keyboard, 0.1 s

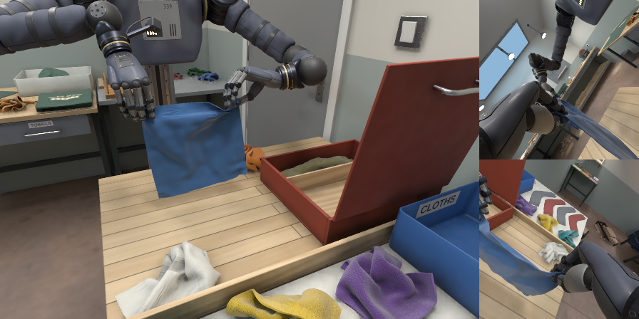R -208 218 642, 12 99 7, 49 0 -87, 0, tips 15 42 124, 22 51 126, 2 47 125, -12 47 122, -28 49 109. L -22 219 726, -64 71 -30, 77 63 -15, 0, tips 13 -43 123, 22 -48 125, 5 -50 127, -12 -47 122, -28 -49 109. Base. Camera 1304, 0 46 89, 100 -1 0

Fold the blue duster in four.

R> a1 f1 s4 L> f1 s4
